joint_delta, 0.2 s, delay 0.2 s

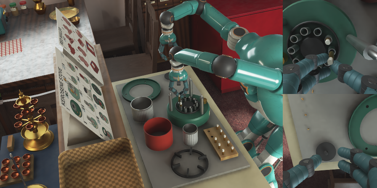R joints 115 104 -69 112 109 -98 41, 437 -377 200, 0 -1 -100, 100 -7 1, 25, tips 0 -22 146, 12 20 147, -12 20 147. L joints 147 28 -102 80 -57 75 53, 482 -87 152, -1 0 -100, 94 -35 -1, 0, tips 0 9 145, 12 -10 148, -12 -6 146. Torso joints 356. Base. Camera 929 1283 1245, -15 -79 -60, -96 26 -11

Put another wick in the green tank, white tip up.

R500500500500500500500501t500500500i500500500m500500500 L489495495502491487503500t500497499i500506498m500500500 B500500500
